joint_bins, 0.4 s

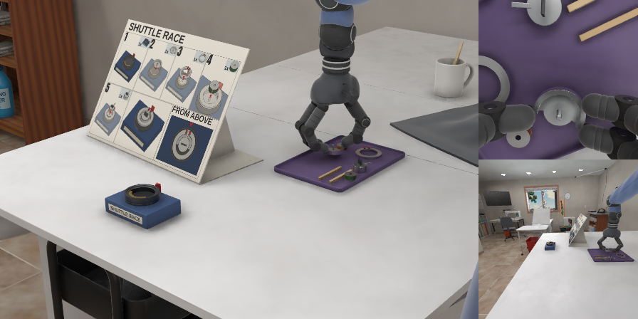R joints 96 53 -124 65 -64 15 45, 835 -677 26, 0 0 -100, 50 87 0, 39, tips 0 -32 159, 15 30 160, -15 30 160. Torso joints 851. Base. Camera -76 735 685, 60 -71 -38, -77 -64 -1

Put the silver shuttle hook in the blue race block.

144 132 130 144 114 125 116 41 128 128 128 128 128 128 128 128 128 128 128 128 128
